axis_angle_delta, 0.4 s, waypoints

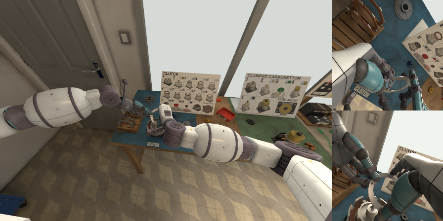R 627 99 134, 44 32 -84, 88 3 48, 80, tips 21 -11 152, 22 126 154, 9 54 93. L 628 151 152, 1 -91 -41, -44 -37 82, 0, tips 21 -50 153, 31 -64 155, 7 -68 155. Base. Head 6 46. Camera 185 9 646, 69 8 -72, 11 -99 0

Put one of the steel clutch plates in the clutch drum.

right position: 0.1 0.2 -0.6; rotation: 0.30 -0.94 -0.19 2.6; gripper: 8.1; thumb: 0.0 -0.1 0.0; index: 0.0 0.0 0.0; middle: 0.0 0.0 0.0
left position: 0.0 0.0 0.0; rotation: -0.93 -0.36 -0.04 0.1; thumb: 0.5 -3.0 -1.4; index: -0.3 2.1 -1.0; middle: 0.0 1.0 -0.5
base: 0.0 0.0 0.0
head: -0.1 0.0
